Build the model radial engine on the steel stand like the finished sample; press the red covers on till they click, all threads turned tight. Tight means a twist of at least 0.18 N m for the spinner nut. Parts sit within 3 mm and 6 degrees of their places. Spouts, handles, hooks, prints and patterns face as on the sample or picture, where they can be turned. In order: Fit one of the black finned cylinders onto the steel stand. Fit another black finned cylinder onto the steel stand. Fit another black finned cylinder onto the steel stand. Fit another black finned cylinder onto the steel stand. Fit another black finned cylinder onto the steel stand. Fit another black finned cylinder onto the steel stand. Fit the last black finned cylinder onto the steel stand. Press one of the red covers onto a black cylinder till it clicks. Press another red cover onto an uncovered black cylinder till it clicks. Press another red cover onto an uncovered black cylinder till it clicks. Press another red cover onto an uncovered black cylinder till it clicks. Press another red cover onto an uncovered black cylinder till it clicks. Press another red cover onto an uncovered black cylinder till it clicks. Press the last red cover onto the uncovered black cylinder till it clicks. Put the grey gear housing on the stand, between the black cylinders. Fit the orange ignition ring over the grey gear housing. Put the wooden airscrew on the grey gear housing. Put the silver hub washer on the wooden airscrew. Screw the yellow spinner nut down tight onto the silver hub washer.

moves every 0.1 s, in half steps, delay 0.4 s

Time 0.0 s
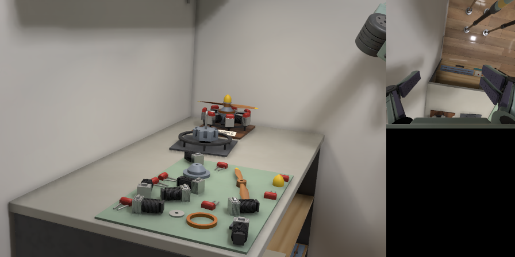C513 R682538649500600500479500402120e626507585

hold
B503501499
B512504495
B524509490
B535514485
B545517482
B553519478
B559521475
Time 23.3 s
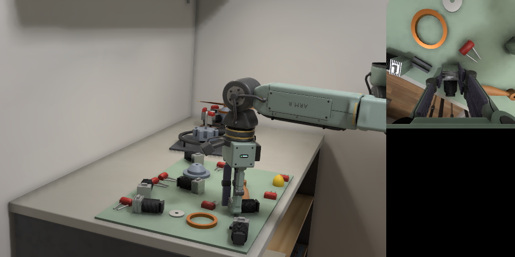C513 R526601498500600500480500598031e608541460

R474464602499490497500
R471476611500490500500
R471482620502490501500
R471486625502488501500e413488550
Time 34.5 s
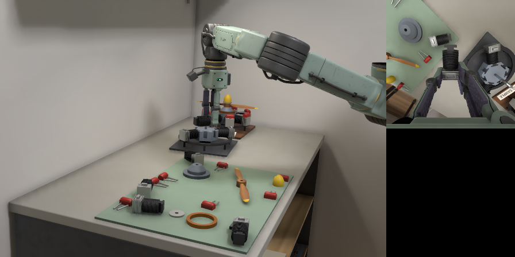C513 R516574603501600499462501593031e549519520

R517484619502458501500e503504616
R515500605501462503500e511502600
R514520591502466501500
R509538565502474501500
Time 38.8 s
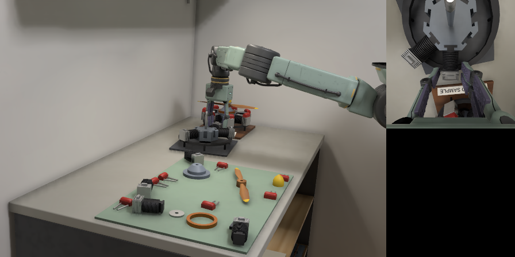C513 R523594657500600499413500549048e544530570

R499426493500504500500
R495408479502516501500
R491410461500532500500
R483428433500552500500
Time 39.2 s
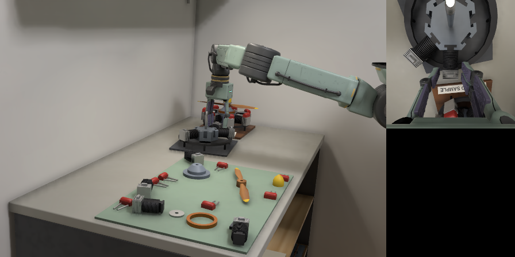C513 R523592657500600499413500549048e544529570

R477456405500574500500
R471486386498588499500
R470510376498598499500e488526385
R472524373499602497500
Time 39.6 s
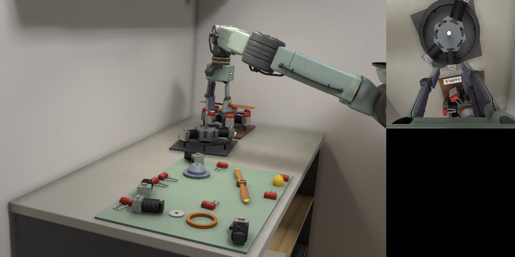C513 R522574653499600500419499559048e545521566

R470528372499602497500
R471526374498600499500
R470528372498602499500
R472534377498598499500
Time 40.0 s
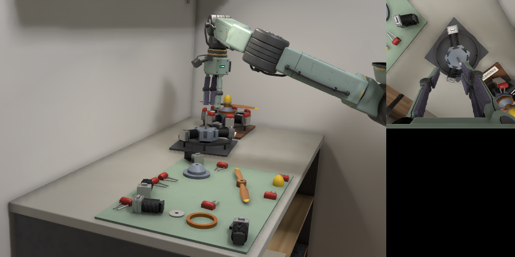C513 R517569630499600500468500595048e543521544

R475540392500588500500
R479550410500572500500
R486554441498548499500
R492546471498524499500
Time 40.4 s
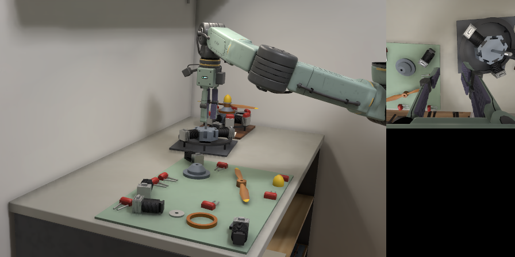C513 R511575602500600500543500591048e545529520

R498532490
R501522498500502500500
hold
hold
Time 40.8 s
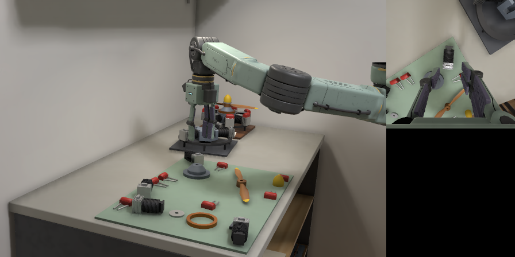C513 R506585583500600501582500557048e550538505

R500500500
hold
hold
R498512499
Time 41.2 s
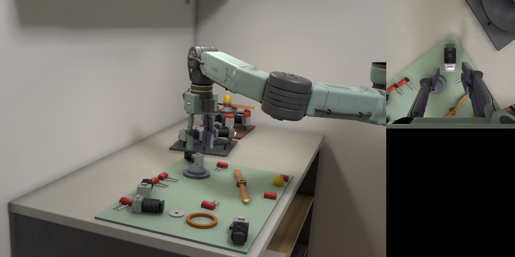C513 R506590582500600500584499554048e550540503

R498524499
R498536499
R500542500
R500536500
R500526500499500502500
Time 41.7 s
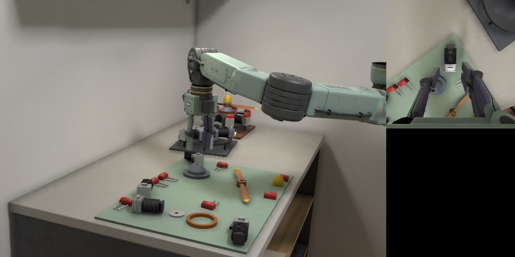C513 R506592582500600500584500554048e550541503

R501514498
hold
hold
hold
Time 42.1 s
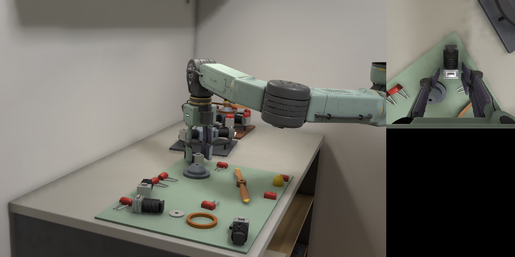C513 R506600582500600500584500554048e550544503

R500500500500500500471
hold
hold
hold
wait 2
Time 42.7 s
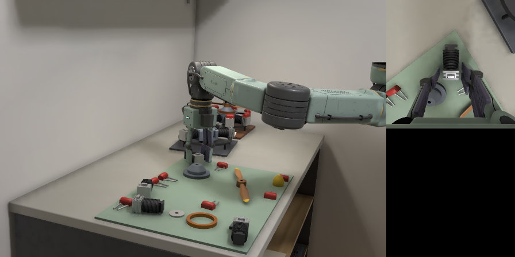C513 R506601581500600500584500554048e550545503

hold
hold
hold
hold
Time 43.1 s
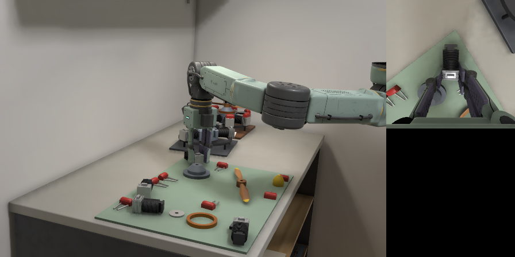C513 R506601581500600500584500554031e550545503

R499494502
R499484502
R509472514500498500500
R520464535500492500500e489488521
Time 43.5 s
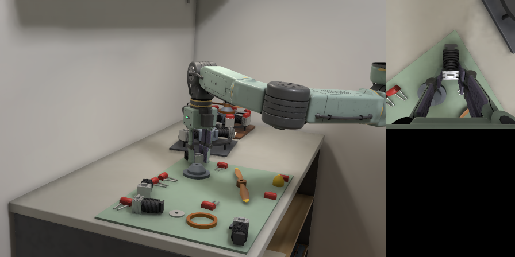C513 R506601581500600500584500554031e550545503

R534458560498488499500
R545456582500486500500
R551456592500484500500
R556456597501482498500
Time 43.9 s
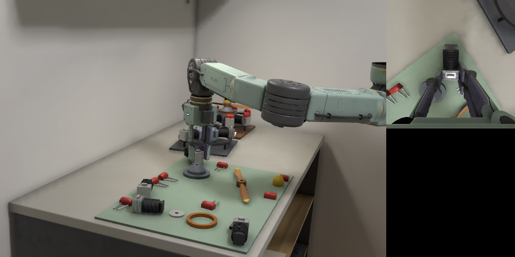C513 R506598583500600500584500555031e550543503

R553460593501482498500
R549466588500482500500
R544474579500484500500
R537488564500488500500
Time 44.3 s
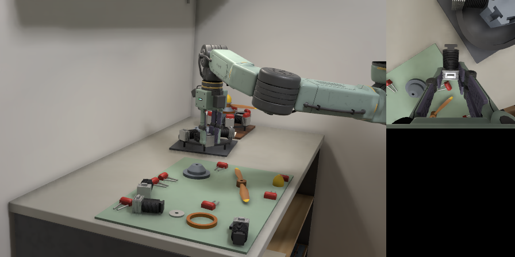C513 R515589598499600500578501563031e545538514

R523504539502492501500
R512516520
R505522507
R501520503501500498500
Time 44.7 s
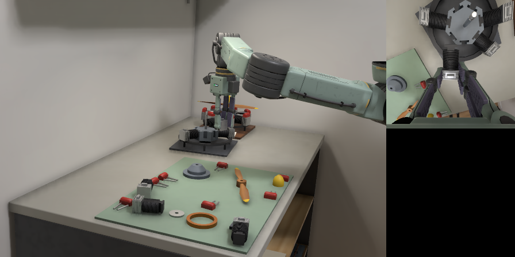C513 R526581618500600499569501572031e542532530

R500516500
R498512499
hold
R500504500
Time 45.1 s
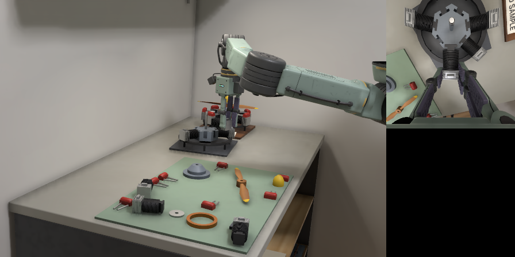C513 R529584623499600500566501575031e541533534

hold
hold
hold
R501502498
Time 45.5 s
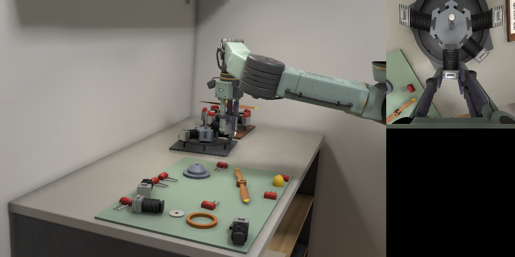C513 R529586623500600500566500575031e541534534

R503506499501500503500
R503510499
R500510500
R500512500
R500514500
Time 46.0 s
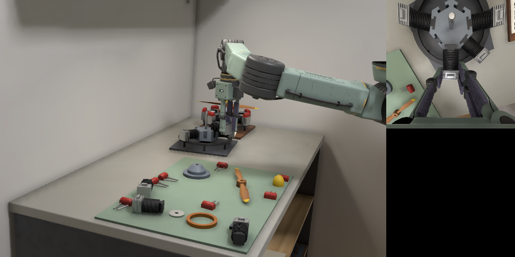C513 R529587623500600500566500575031e541534534

R500518500
R500518500
R500516500
R500514500
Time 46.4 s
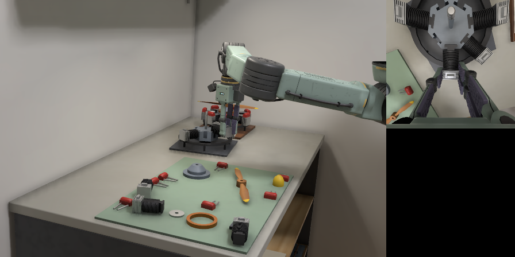C513 R530590623499600500566500575031e541535533

R500508500
R500504500
hold
hold
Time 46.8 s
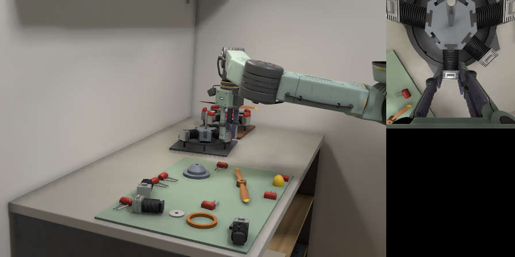C513 R530593623499600500566501575031e540537533

R500500500500500500517
hold
hold
hold
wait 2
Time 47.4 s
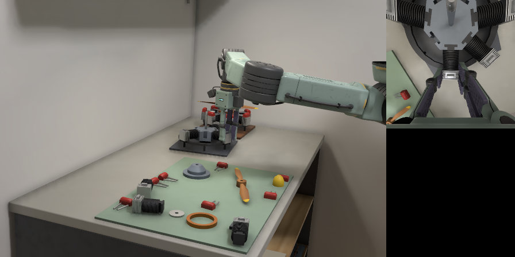C513 R530594623499600500566500575032e540538533

R500492500
R500478500
R497458496
R495438488500502500500e505478494
